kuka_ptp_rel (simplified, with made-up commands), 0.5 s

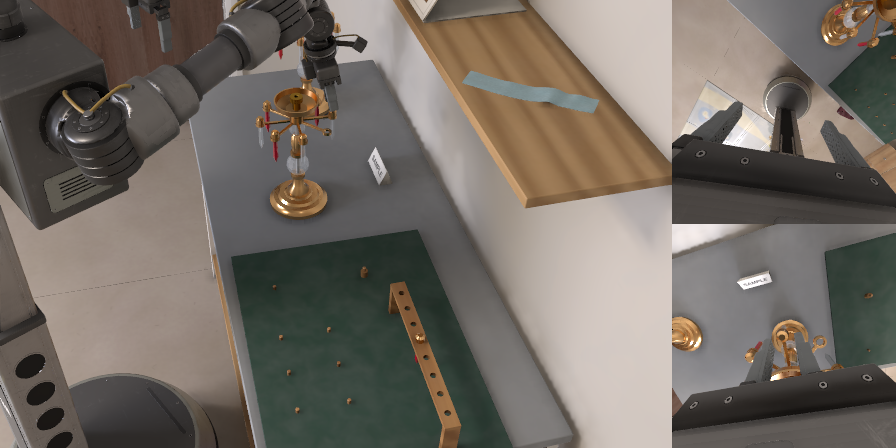R joints 103 -3 -123 57 -68 19 -1, 669 -96 286, 15 -9 -98, -46 -89 1, 30. L joints 134 20 -101 130 -65 35 -157, 368 121 464, 0 0 -100, 0 -100 0, 110. Torso joints 863. Base. Camera -323 -1255 1312, 49 56 -68, 76 -65 1

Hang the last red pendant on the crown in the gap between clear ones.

R: PTP_REL {A1 4.58, A2 15.49, A3 1.80, A4 22.37, A5 0.65, A6 -6.65, A7 4.75}
L: PTP_REL {A1 0.08, A2 0.07, A3 -0.01, A4 -0.12, A5 -0.06, A6 0.15, A7 -0.18}
SET_torso({t1 -1.0})
